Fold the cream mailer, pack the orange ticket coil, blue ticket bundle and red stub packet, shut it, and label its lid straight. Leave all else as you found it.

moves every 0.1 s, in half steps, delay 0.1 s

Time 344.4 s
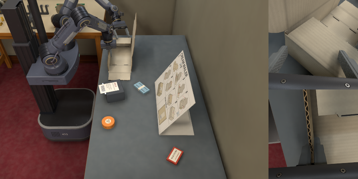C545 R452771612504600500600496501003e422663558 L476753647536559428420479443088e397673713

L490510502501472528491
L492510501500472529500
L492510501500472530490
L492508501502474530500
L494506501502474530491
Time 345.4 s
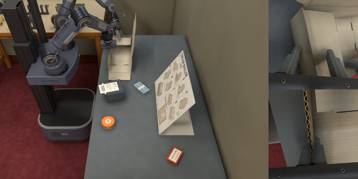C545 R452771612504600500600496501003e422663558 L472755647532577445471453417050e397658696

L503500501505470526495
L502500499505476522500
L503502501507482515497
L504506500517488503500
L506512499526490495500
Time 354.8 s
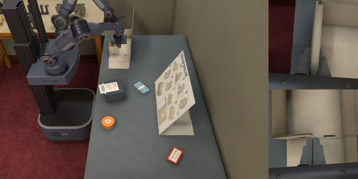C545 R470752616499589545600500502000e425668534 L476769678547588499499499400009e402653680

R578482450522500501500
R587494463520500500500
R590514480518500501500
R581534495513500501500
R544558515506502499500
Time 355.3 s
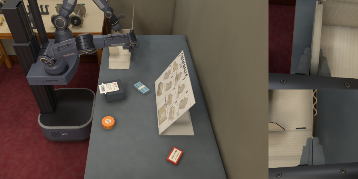C545 R494750603498577564600500502000e431682523 L476769678547588499499499400009e402653680

R503568527500506500500
R457548521497514499500
R428516510497524499500
R423498510497532499500
R438498523496538502500
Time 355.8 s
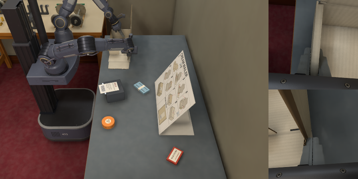C545 R488761607507577563599500490000e432685523 L476769678547588499499499400009e402653680

R459496531496540502500
R469496534496540502500
R478498534496538502500
R482498534495538502500
R488498536495540502500
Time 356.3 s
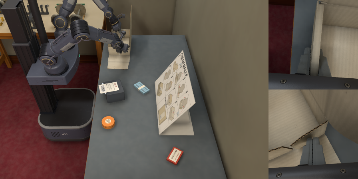C545 R480761614525579556591500460000e424668533 L476769678547588498498499400009e402653681

R495496533495540502500
R501498532495540504500
R503498531495540504500
R508498532495540502500
R511498530495540502500
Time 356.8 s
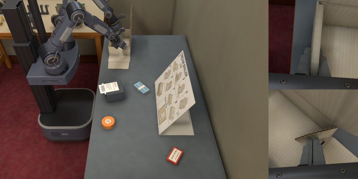C545 R479761623540582540569501428000e415657561 L476769678547588499499499400009e402653680

R516498530495540504500
R519498529496540506500
R525498526498540505500
R528498525497538503500
R526500519497532503500
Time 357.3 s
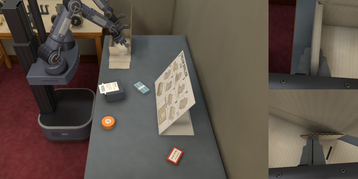C545 R484761630547585521540501408000e405658588 L476769678547588499500499400009e402653680

R522500514497524503500
hold
R506498499
hold
hold
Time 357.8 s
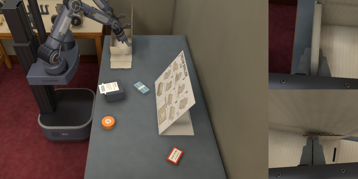C545 R488761633548587513526500403000e403663598 L476769679547588500501499400009e402653679

R485490485499504503500
R467478471499510507534
R453462453506516513500
R453454440516518517500
R459452433523520518500
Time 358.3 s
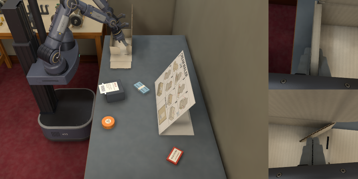C545 R482756626543589511518504402007e399658595 L476769679547588499500499400009e402653679

R468456433527518516500
R475464430530514513500
R483472422534510511500
R489488417535504510500
R494498413535500510500
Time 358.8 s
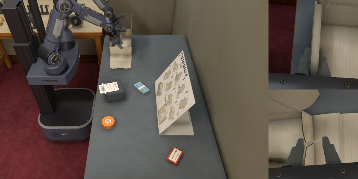C545 R475746608535589530504531405034e398647568 L476769678547588499500499400009e402653680

R495502410536498508500
R495502410538496507500 L499506498496502500500
R498502411536496506500 L497506499485500500500
R500504417534496507500 L498508501474500501500
R498510422534498507500 L499508503465500500500
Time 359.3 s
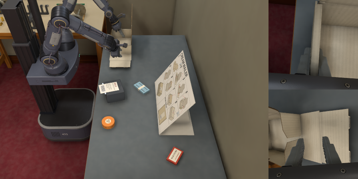C545 R474747586528577558503559420034e401650534 L476769678547588494500493400009e401654684

R498518426536498506500e521536438 L500508504462500499500e471552607
R498540451535498504500 L502506504471500500500e481542574
R500564489533498501524 L502506504487500499500
R497558538522500501500
R496532579512500501500
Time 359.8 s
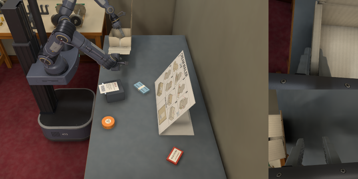C545 R474757575525557578501581441034e409662518 L476768679547585474499471404009e395663704

R494502604 L499508498509498500500
R494486608 L501508497522498499500
R496478598 L500510496532500499500
R497478582 L500510496535500500500
R497478576 L499510492529500500500
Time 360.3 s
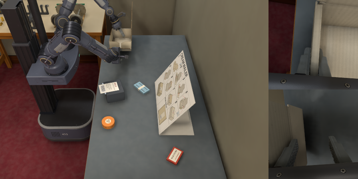C545 R473756599524555580501582443057e416665522 L476768679547587488499487401009e398658695

R497476571499500498500 L499510492524500500500
R496476565 L498508496515500500500
R495480562500500500496 L498508496509500500500
R497488552493500499500
R496494545484500498491
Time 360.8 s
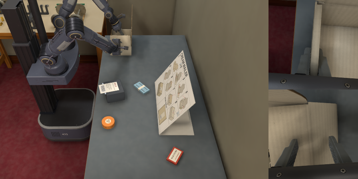C545 R473752616524556579501582442057e418664530 L476768678547588501499501400009e403653678

R498502534475500498500
R497510519467500499485
R499512507462500499500
R498512501461500500479
R499514498460500498500
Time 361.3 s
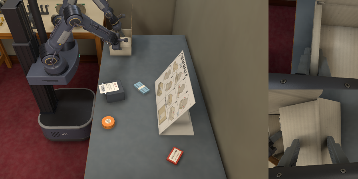C545 R473753621525574562501564423044e414656548 L476768678547588501499501400009e403653678

R499512503462500497495
R501514502463500495500
R503516503467502491500
R505518502470504487500
R507518501472506486500
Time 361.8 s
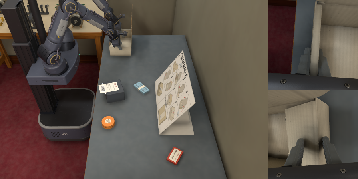C545 R473755621529589536503537407035e404651573 L476768678547588501499501400009e403653678

R509522500471506484497
R510528502471504484500
R512534503471502484500
R516542502471502484500
R516546502476502485500
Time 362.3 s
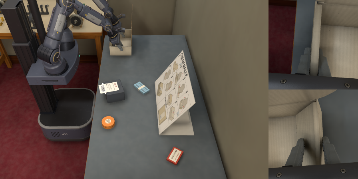C545 R475760621541590511502511401033e394656595 L476768678547588501500501400009e403653677

R515546500483500490475
R511534491487500495500
R506522484488500499500
R506522480488500499500
hold
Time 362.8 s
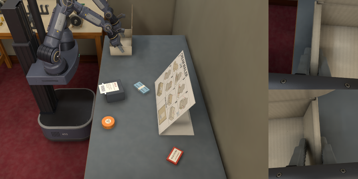C545 R477764621547588500502499400025e390663608 L476768679547588501500501400009e404653677

hold
hold
R507528482
R507536482
R506544480
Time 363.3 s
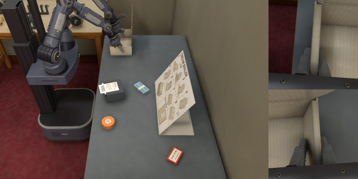C545 R477764621547588501502499400024e390663608 L476768679547588501500501400009e404653677

R506552480
R506554480
hold
hold
R505542478
R504534479
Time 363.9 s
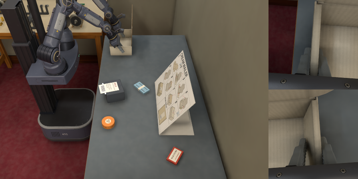C545 R477765621550587501502500400025e390664608 L476768679547588501500501400009e404653677

R504524480
R504516480
R504514480
R503516481
R502526484
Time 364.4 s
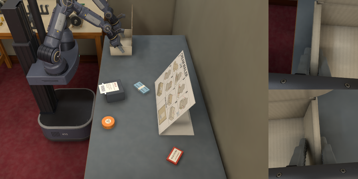C545 R477765621549587501502500400024e390663608 L476768679547588502500502400009e403653677

R502538484
R503550481
R503560481
R503562481
hold
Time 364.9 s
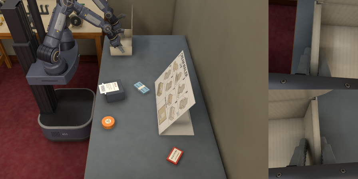C545 R477765621550587501502500400025e391664608 L476768679547588502500502400009e404653677

hold
hold
hold
hold
hold
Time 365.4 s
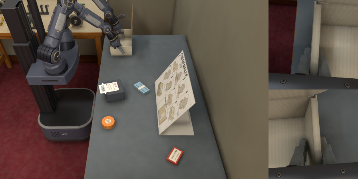C545 R478767621550587501502500400024e391665609 L476768679547588502500502400009e404653677

R501536482486500508500
R499526483484500507500
R499514483e492524530
R499502483482502508500e487522530
R499500483
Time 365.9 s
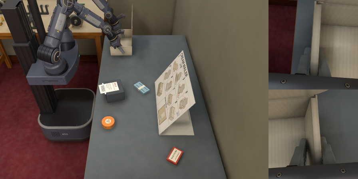C545 R478767620550587500502499400023e390665609 L476768679547588502500502400009e403653677

R499504487
R499516494
R499526494
R499538494
R501546493490500502490
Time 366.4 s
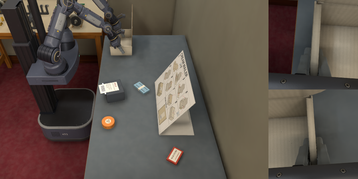C545 R478767619548588497502495400011e390666610 L476768679547588502500502400009e404653677

R499542492
R499534492490502502500
hold
hold
hold
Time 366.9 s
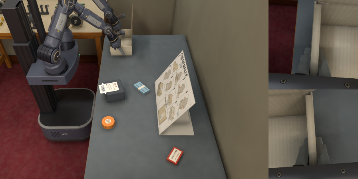C545 R478769619548588499503497400010e392666610 L476768679547588502500502400009e404653677

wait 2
R499514487494500501500 L500500485500504500500
R500498480498500501500 L498494475497506499500
R502494460497500499500 L499492454
R505492443497500499500 L501490438
R505494428 L502490422
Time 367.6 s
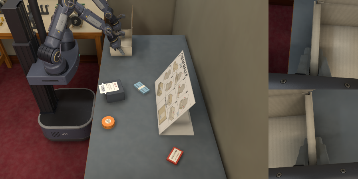C545 R478768616548588499503498400009e392664607 L476768676547588500500500400009e403652676

R506496421 L503492413
R506500416 L503494409
R507502418 L505496412
R506504425 L503498418
R504506435 L503500429
